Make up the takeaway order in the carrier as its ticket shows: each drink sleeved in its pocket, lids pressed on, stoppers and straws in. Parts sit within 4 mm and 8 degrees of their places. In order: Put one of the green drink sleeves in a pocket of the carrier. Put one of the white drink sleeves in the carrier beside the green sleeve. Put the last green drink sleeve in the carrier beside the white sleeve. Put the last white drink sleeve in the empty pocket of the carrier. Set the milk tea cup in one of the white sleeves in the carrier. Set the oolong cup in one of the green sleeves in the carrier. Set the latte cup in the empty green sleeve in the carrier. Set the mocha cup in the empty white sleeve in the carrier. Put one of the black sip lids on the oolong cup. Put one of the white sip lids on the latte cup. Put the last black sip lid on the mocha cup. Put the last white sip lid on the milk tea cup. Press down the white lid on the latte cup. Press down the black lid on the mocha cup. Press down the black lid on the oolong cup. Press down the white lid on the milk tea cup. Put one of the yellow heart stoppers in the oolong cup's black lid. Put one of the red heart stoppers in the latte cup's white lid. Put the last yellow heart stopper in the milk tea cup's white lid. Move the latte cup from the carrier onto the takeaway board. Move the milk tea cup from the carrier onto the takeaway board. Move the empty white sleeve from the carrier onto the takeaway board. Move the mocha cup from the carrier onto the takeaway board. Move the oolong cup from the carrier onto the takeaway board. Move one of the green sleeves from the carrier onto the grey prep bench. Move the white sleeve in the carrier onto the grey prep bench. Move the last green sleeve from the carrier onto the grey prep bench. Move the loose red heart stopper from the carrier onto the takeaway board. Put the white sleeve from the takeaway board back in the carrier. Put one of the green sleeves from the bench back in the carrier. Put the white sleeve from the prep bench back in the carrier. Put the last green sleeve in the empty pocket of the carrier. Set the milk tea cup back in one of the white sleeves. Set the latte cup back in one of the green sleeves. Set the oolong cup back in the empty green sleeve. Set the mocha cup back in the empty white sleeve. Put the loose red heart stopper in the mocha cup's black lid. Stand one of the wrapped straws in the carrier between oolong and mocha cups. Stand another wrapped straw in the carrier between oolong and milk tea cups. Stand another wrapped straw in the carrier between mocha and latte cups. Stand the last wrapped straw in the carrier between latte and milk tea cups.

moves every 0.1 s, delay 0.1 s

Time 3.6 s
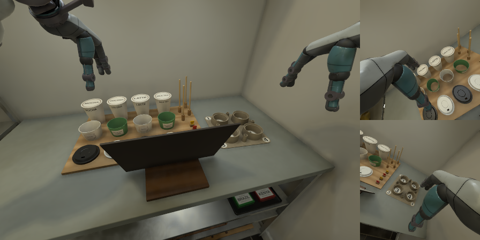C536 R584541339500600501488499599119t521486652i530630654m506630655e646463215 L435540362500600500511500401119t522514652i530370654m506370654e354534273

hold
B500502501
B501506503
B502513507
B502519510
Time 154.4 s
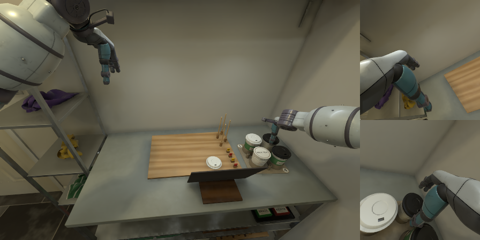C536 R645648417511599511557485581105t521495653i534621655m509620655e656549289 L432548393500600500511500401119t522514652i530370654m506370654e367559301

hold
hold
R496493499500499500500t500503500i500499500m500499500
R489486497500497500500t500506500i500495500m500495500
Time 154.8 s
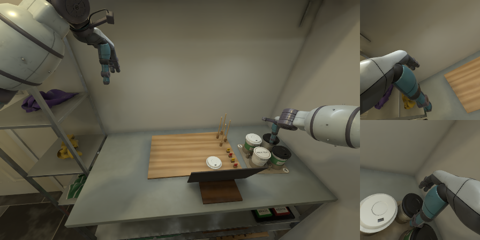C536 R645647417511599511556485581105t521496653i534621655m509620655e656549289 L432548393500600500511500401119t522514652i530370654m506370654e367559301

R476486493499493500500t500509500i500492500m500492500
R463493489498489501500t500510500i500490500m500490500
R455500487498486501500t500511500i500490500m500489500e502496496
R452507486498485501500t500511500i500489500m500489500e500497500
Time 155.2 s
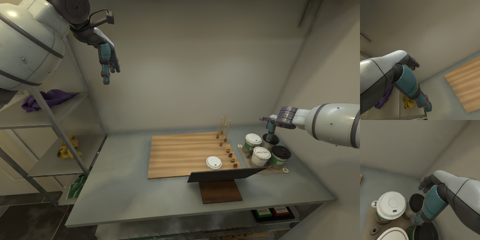C536 R633643414510599511546486588084t521506653i534611655m509611655e657548286 L432548393500600500511500401119t522514652i530370654m506370654e367559301

R450510486497485502500t500511500i500489500m500489500e499500502
R450514485497485502500t500510500i500489500m500489500e498502504
R451512487498485502500t500503500i500494500m500498500e497501505
R451512486498485502500t500507500i499496500m500496499e495501508
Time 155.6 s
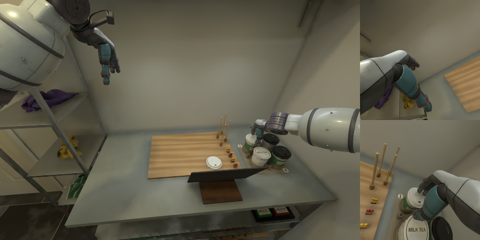C536 R611647407506599509525490596058t521519653i534597655m509597655e657548286 L432548393500600500511500401119t522514652i530370654m506370654e367559301

R450513485497485502500t500498500i500499500m500498500
R450513486497485502500t500501500i500496500m500495500
R451512487497485501500i500499500m500499500
R451513486498485501500t501516498i499493499m500494498e489501516
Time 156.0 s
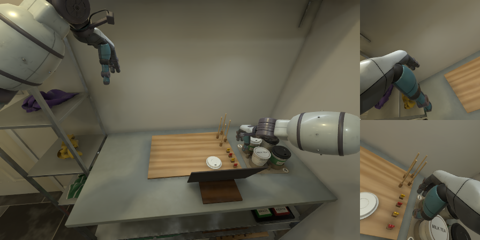C536 R589653401503600506502494600054t521520653i534594655m509594655e655549291 L432548393500600500511500401119t522514652i530370654m506370654e367559301

R452516486498485502500t500501500i500499500m500498500e488501518
R454519487498486502500t500501500e486504519
R462524489498489501500
R472523493499492501500
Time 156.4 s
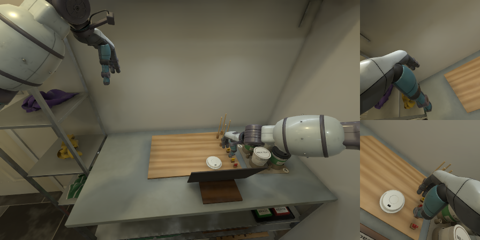C536 R569660395501600504481496598047t521524653i534592655m509592654e649550298 L432548393500600500511500401119t522514652i530370654m506370654e367559301

R485524495499495501500
R495517498
R499508500
hold
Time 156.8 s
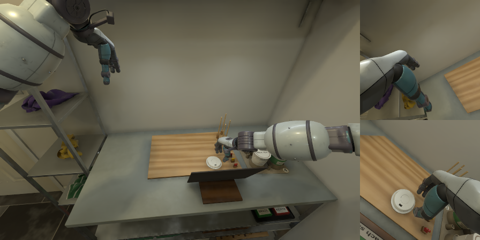C536 R562669394500600503475497597047t521524653i534592655m509592655e645555303 L432548393500600500511500401119t522514652i530370654m506370654e367559301

hold
hold
hold
hold
R502508502
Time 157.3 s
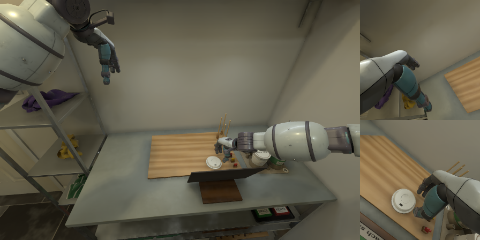C536 R562669394500600503475497597047t521524653i534592655m509592655e645555303 L432548393500600500511500401119t522514652i530370654m506370654e367559301

R502516503
R500519503499499500500e493507508
R496516503e492505509
R491509502e493505507
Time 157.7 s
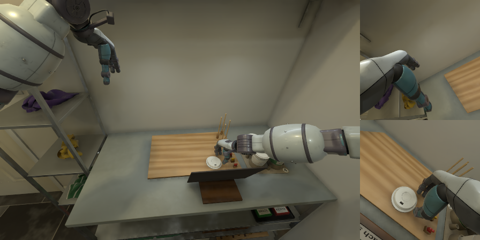C536 R563675394500600502475498597047t521524653i534592655m509592655e643557305 L432548393500600500511500401119t522514652i530370654m506370654e367559301

R485503499e493505506
R474500497e490505510
R464500496e485507515
R458501496e481508518
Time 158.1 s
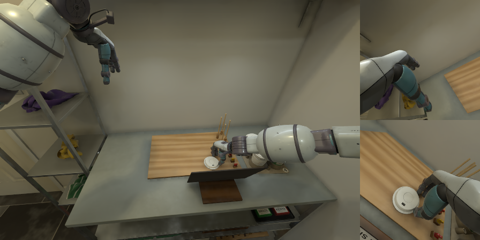C536 R556677395499600502474498597047t521524653i534592655m509592655e639560309 L432548393500600500511500401119t522514652i530370654m506370654e367559301

R455499498e478507520
R454500497e475508521
R454501495e474509520
R454499496e472508520
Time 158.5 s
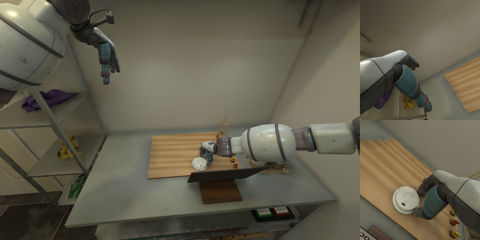C536 R537677393499600502474498597047t521524653i534592655m509592655e630563317 L432548393500600500511500401119t522514652i530370654m506370654e367559301

R454500496e471508520
R454501496e470509519
R454500496e469509518
R454499497e467507518
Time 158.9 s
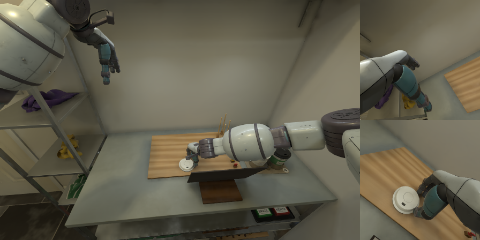C536 R516677391499600502474498597047t521524653i534592655m509592655e617567326 L432548393500600500511500401119t522514652i530370654m506370654e367559301

R455501496e466508517
R454500497e465508516
R455499497501500500500e465508514
R463500497e470506511
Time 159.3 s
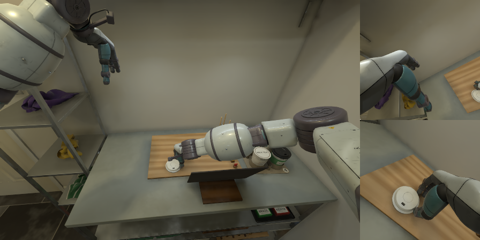C536 R496677389499600502474498597047t521524653i534592655m509592655e603570333 L432548393500600500511500401119t522514652i530370654m506370654e367559301

R474501497
R486500498
hold
hold
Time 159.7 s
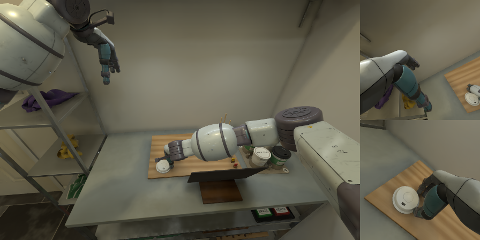C536 R484677388500600502475498597047t521524653i534592655m509592655e593572337 L432548393500600500511500401119t522514652i530370654m506370654e368559301

hold
R500497500500503500500t500498500i500502500m500502500
R499494500500507500500t500494500i500505500m500506500
R497492499500510500500t500491500i500508500m500509500
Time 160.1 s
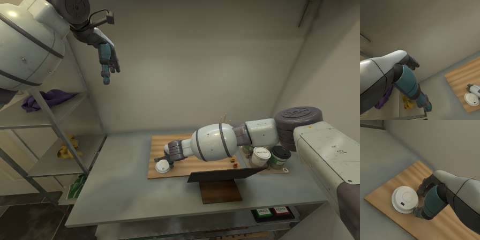C536 R484677388499600502476498597048t521524653i534593655m509592655e593572337 L432548393500600500511500401119t522514652i530370654m506370654e367559301

R496492497501511499500t500489500i500510500m500510500
R495491496501513499500t500489500i500511500m500511500e487501504
R493491496501515500500t500489500i500511500m500511500e484501505
R491491496500516500500t500489500i500511500m500511500
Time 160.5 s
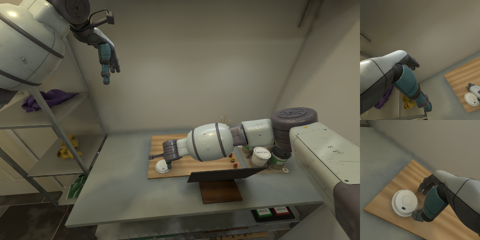C536 R483673387500600503493497600071t521513653i534604655m509604655e589573338 L432548393500600500511500401119t522514652i530370654m506370654e367559301

R490491494500517499500t500488500i500511500m500511500
R489491494501518499500t500488500i500511500m500511500
R490493494501517499500
R491495495500513499500e479503504
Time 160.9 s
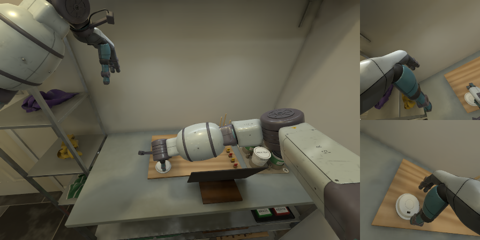C536 R479669385500600504519496598100t521498653i534619655m509618655e581576339 L432548393500600500511500401119t522514652i530370654m506370654e367559301

R493496496500510499500
R495498497500508499500
R495501497500507499500
R496501498501507499500
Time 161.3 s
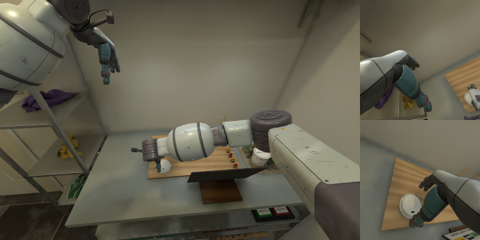C536 R476667383502600504535496593108t521494653i534622655m509622655e574577340 L432548393500600500511500401119t522514652i530370654m506370654e367559301

R496503498501507500500
R497505498500507500500
R499505499500506500500
R499504500500505500500
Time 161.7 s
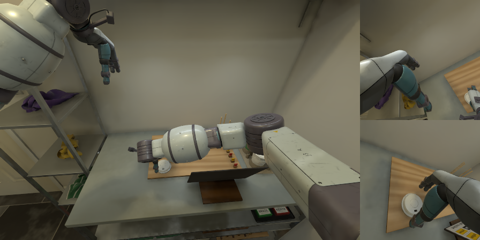C536 R474669382502600504545495589108t521494653i534622655m509622655e570580340 L432548393500600500511500401119t522514652i530370654m506370654e367559301

R499504500500505500500
hold
R500501500
hold
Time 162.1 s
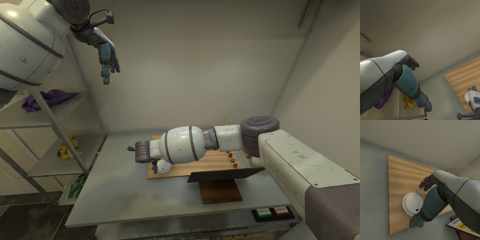C536 R474670382502600504551496586108t521494653i534622655m509622655e567583340 L432548393500600500511500401119t522514652i530370654m506370654e367559301

hold
Re497495502
Re495486505
Re492479507
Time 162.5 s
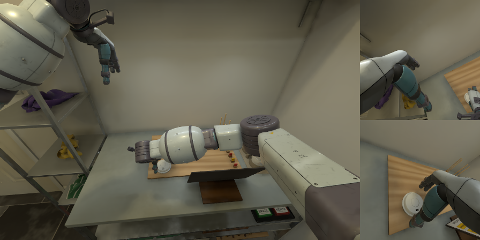C536 R474670382502600504551495586108t521494653i534622655m509622655e567582340 L432548393500600500511500401119t522514652i530370654m506370654e367559301

Re490475507
Re489474507
Re491481505
R501501500
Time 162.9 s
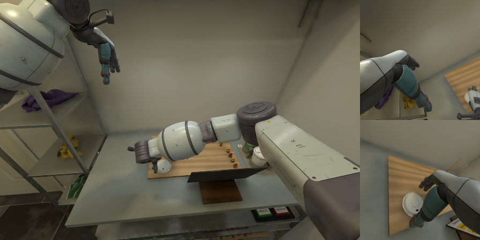C536 R474670382502600504551495586108t521494653i534622655m509622655e564571343 L432548393500600500511500401119t522514652i530370654m506370654e367559301

hold
hold
hold
hold
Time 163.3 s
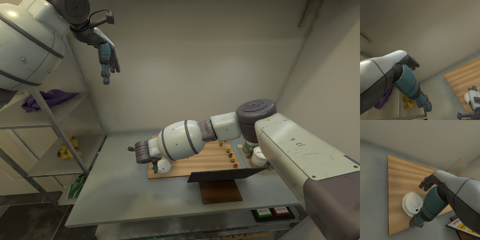C536 R474670382502600504551495586108t521494653i534622655m509622655e563570343 L432548393500600500511500401119t522514652i530370654m506370654e367559301

R498509498
R496519496500500499500
R495520494e489511498
R494513493e491507499
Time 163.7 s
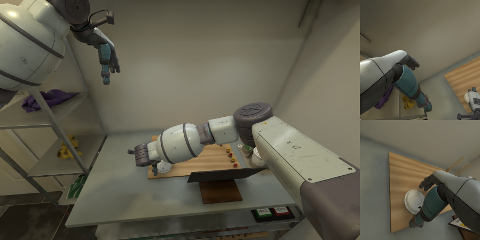C536 R473676381503600504551495586108t521494653i534622655m509622655e561573343 L432548393500600500511500401119t522514652i530370654m506370654e367559301

R493507490e492505499
R493505486501500499500
R492501487503500498500
R493503488504500497500
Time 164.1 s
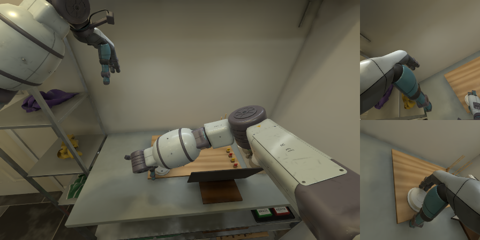C536 R470678376504600505551493586108t521494653i534622655m509622655e557575343 L432548393500600500511500401119t522514652i530370654m506370654e367559301

R494505489505500497500
R494504491505500497500
R496502494503500498500
hold
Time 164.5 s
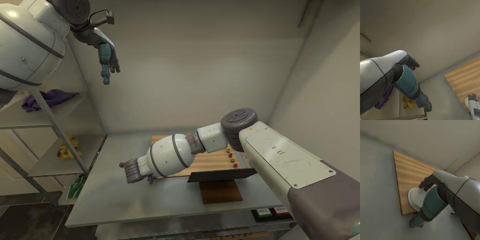C536 R467680372508599512550485585108t521494653i534622655m509622655e552578342 L432548393500600500511500401119t522514652i530370654m506370654e367559301

hold
R501500500500500500500
Rt500502500i500499500m500499500
Rt500506500i500496500m500495500
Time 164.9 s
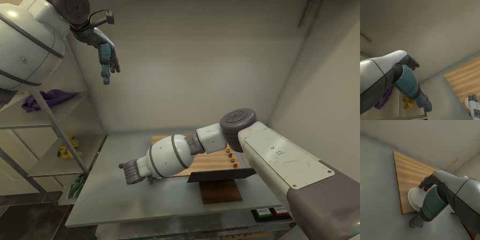C536 R468680372509599513550485585108t521494653i534622655m509622655e551578342 L432548393500600500511500401119t522514652i530370654m506370654e367559301

Rt500509500i500493500m500492500
Rt500510500i500491500m500490500
Rt500511500i500490500m500489500
Rt500505500i500490500m500490500
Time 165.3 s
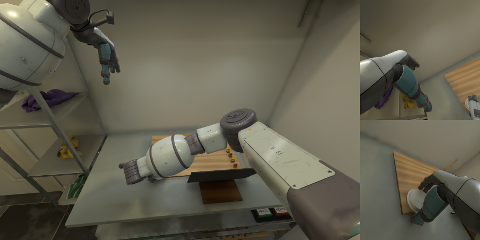C536 R468680372509599513550485585088t521504653i534613655m509613655e551578342 L432548393500600500511500401119t522514652i530370654m506370654e367559301

Rt500501500i500501500m500500499
Rt500504501i500502500m500500499
Rt500507501i500502500
Ri500499500m500498500
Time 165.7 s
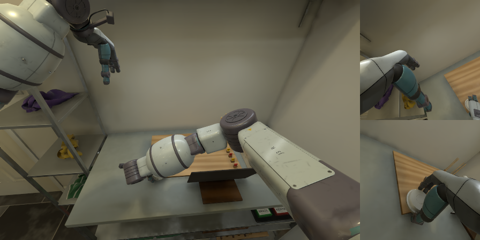C536 R468680372509599513550485585085t521506653i534612655m509611654e551578342 L432548393500600500511500401119t522514652i530370654m506370654e367559301

Rt500504500i499498500
R500497500
R500493500
R500490500i500498500e501491502
R504487500e504488503
